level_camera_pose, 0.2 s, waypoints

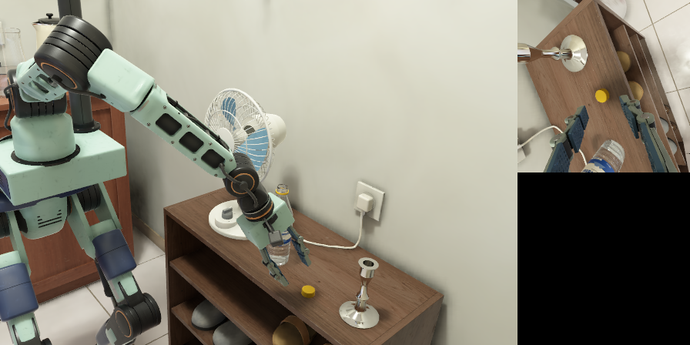R 109 640 867, 45 88 18, -73 47 -49, 56. Camera 731, 2 43 90, 100 -5 0
R527660467545588518427547451056

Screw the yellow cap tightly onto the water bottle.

R531663469531594513423533445056
